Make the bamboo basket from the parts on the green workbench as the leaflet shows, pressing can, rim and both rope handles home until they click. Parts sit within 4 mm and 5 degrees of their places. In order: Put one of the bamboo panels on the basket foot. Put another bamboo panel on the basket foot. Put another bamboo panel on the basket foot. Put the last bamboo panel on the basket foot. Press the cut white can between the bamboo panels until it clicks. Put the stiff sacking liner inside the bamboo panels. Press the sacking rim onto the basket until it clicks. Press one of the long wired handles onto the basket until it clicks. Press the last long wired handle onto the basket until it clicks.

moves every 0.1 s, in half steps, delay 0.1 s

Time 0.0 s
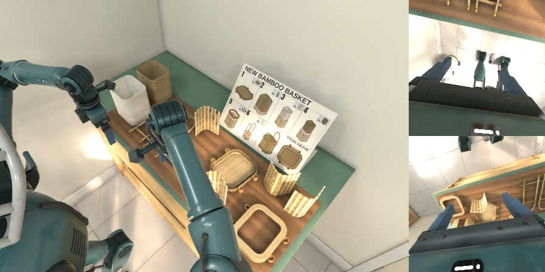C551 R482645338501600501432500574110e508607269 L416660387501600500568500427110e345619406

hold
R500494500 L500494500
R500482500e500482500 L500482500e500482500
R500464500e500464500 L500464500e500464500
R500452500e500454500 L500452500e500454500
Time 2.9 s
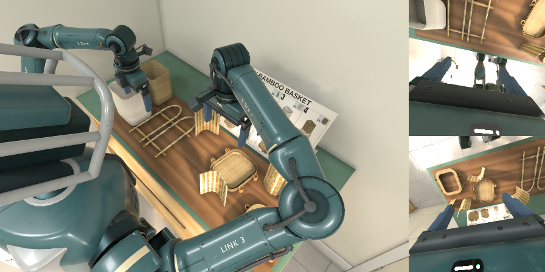C551 R513627360501600501430500571110e541590291 L445643406501600500571500429110e373602424

hold
hold
hold
R501510499500512500460 L506504503500490500460
R503524497500526500460 L513510507500476500460
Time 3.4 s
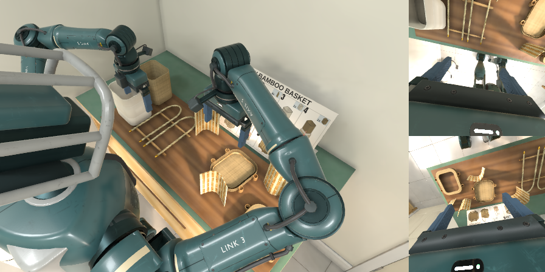C551 R513628360501600501430500572109e541590291 L445643406501600500571500430110e374602424

R503542494500548500460 L522516515500456500460
R504558493500566500460 L530522521500438500460
R506568492499576501460 L536526524500428500460
R506572492499582501460e507510487 L539528524500424500460e531490504
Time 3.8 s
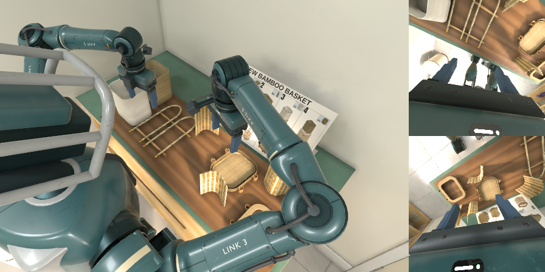C551 R514638359501600501463500593073e543593289 L450647410501600500592500460077e378602425

R506572492500582500462e505506490 L539528524501424501460e532488502
R506570492500582500500 L539528524501424501468e534492504
R505570490500584500500 L539528524500424500500e534496504
R506572492500584500500 L540528525501422499500e532496502
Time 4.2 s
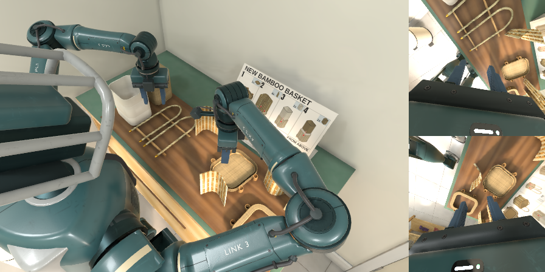C551 R515651357500600500515500599042e544594287 L458652414499600500600501508046e384600426

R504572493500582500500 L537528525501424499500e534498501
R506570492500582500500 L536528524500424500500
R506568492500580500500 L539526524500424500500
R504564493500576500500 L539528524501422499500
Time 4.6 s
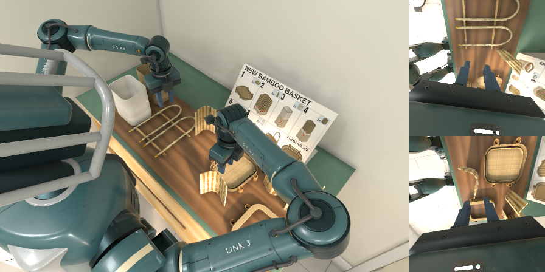C551 R517668355500600500574500567031e546599287 L467659420499600500575501566032e394600426

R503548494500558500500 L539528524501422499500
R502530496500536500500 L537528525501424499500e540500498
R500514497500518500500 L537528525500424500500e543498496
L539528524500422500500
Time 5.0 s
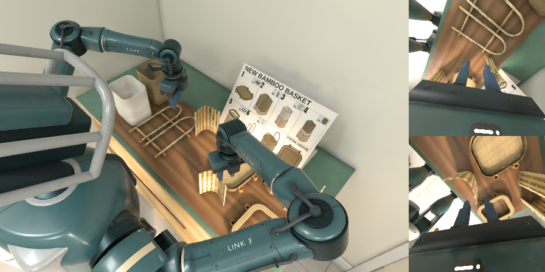C551 R517677354500600500593500537031e546601288 L474665425500600500534500594032e400600426

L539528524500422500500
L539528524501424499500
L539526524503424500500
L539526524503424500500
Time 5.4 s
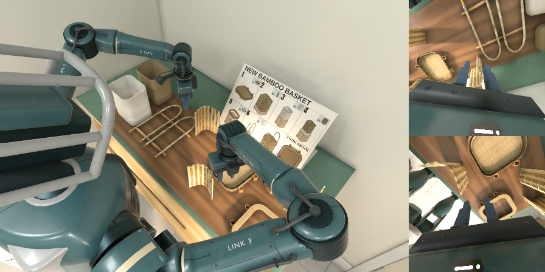C551 R517678354500600500594500534031e546601288 L483671430500600499478501598032e409602425

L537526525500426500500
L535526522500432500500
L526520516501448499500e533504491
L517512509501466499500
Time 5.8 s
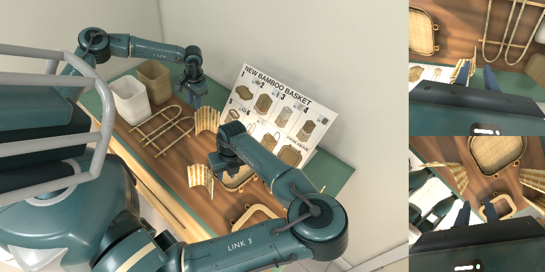C551 R517678354500600500594500534031e546601288 L491677436499600499427500569032e420605423

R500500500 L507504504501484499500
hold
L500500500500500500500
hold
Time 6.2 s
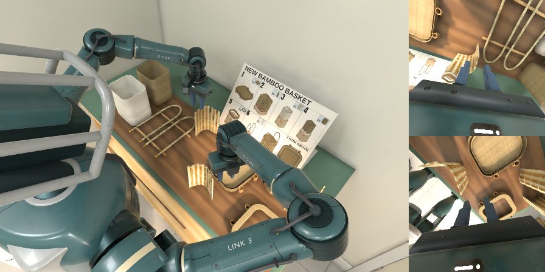C551 R517678354500600500594500534031e546601288 L493678436500600500420500560032e421605423

R496500501
R478500509
R457502519500500497500
R446502524
R447502522e480488546
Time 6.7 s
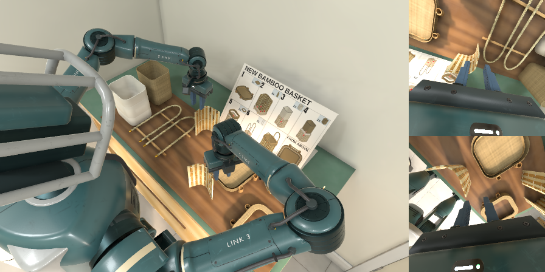C551 R511678357501600500594499534031e544600295 L493678436500600500420500560032e421605423

R467500512500502500500
R489500505
hold
hold
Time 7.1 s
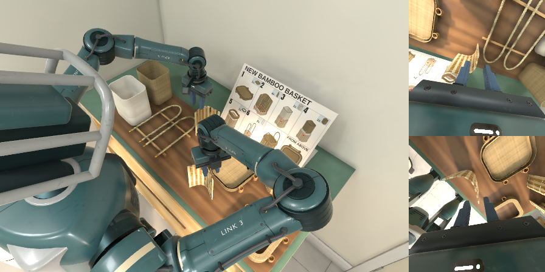C551 R505678359501600500594499534031e542599299 L493678436500600500420500560032e421605423

hold
R500514497
R500530497
R499550499501500501500
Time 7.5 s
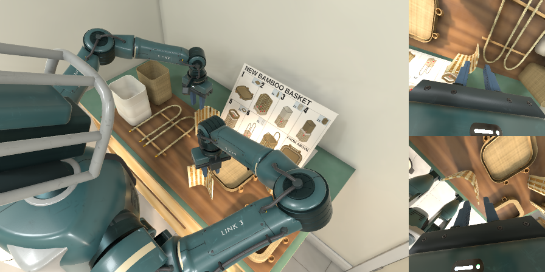C551 R506680359501600500594499534031e543599299 L493678436500600500420500560032e421605423

R499562501
R500552500
R500530500
R500514500
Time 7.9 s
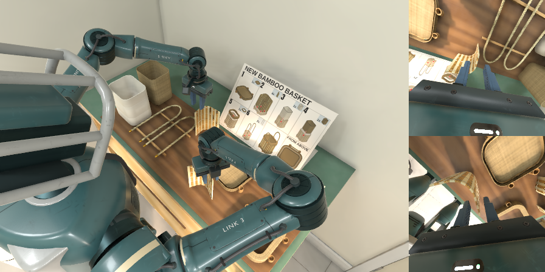C551 R505691359500600500594499534031e543605301 L493678436500600500420500560032e421605423

R500504500
hold
R500498500500502500469
hold
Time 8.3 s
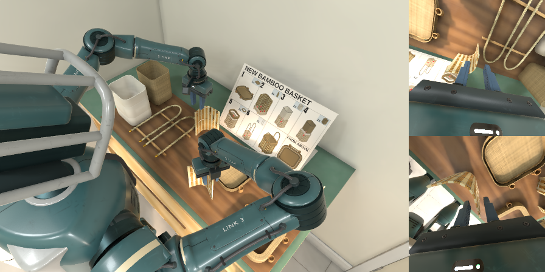C551 R505692359500600501594499534031e544606302 L493678436500600500420500560032e421605423

R500500500
hold
hold
hold
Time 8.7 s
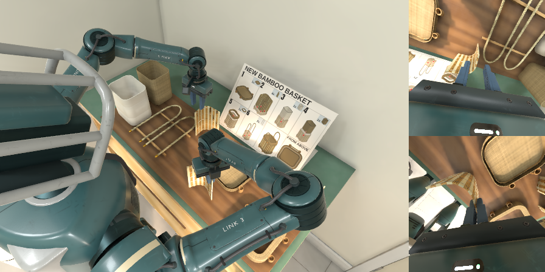C551 R505692359500600501594499533003e544606302 L493678436500600500420500560032e421605423

R500498500
R500482500
R500466500
R500458500
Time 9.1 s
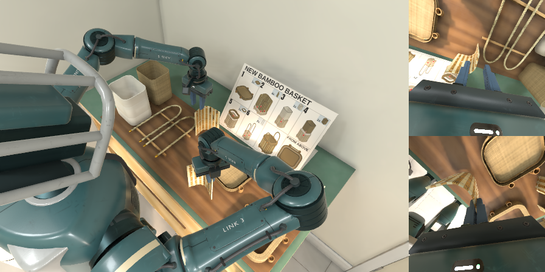C551 R505688359501600501594499533003e543604301 L493678436500600500420500560032e421605423

R500460500
R500474500
R500492500
hold
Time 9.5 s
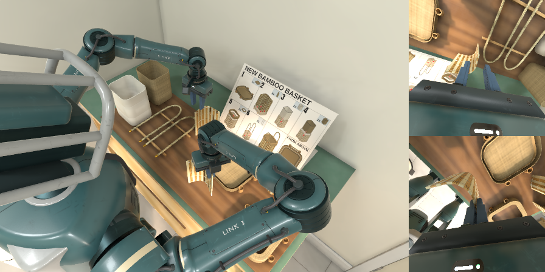C551 R505683359500600501594499533003e543602299 L493678436500600500420500560032e421605423

hold
hold
R511500503500508500500
R525500509500520500500
R546498520500536500500e500496494
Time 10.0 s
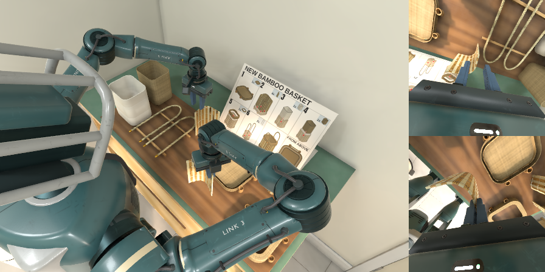C551 R507683360501600501596499529003e544602299 L493678436500600500420500560032e421605423

R564498527500550500500
R575498531500560500500
R578500531500562500500
R580498532501564499500
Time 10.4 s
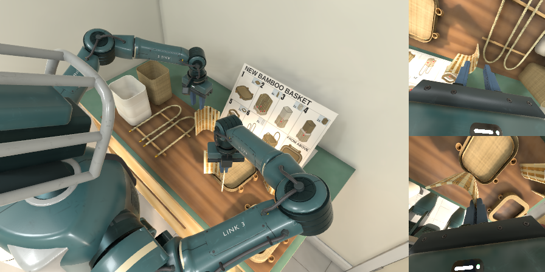C551 R521683365500600500600500491003e544603298 L493678436500600500420500560032e421605423

R580498532501564499500
R580498532500564500500
R577498532500560500500
R568498529501554499500
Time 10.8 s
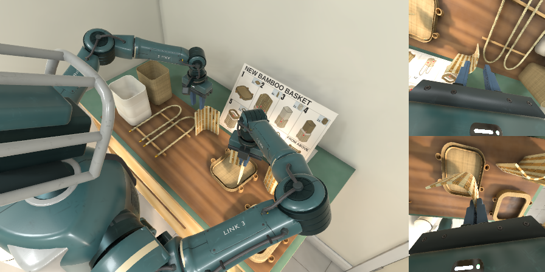C551 R536682371500600501587500451003e544605299 L493678436500600500420500560032e421605423

R557498523500546500500
R538498517499530499500
R520500509500514497500
R507500502501506499500
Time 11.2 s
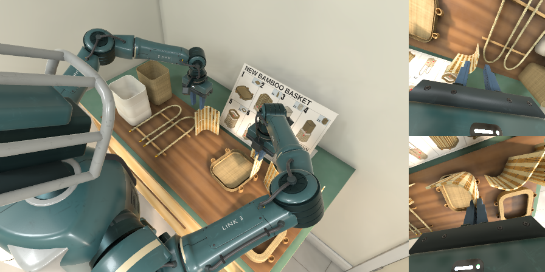C551 R548682377500600500566500425003e543607304 L493678436500600500420500560032e421605423

L500500500
hold
hold
hold
R490504501
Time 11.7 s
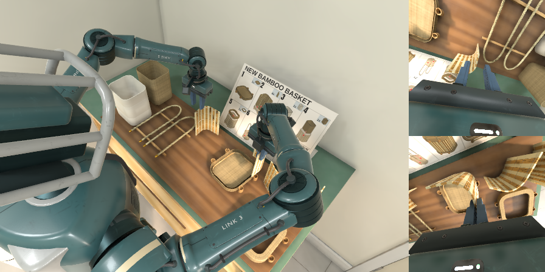C551 R549682377501600501565500424003e543607303 L493678436500600500420500560032e421605423

R480508502e496494507
R477512502499500501500
R482514501
R489516500
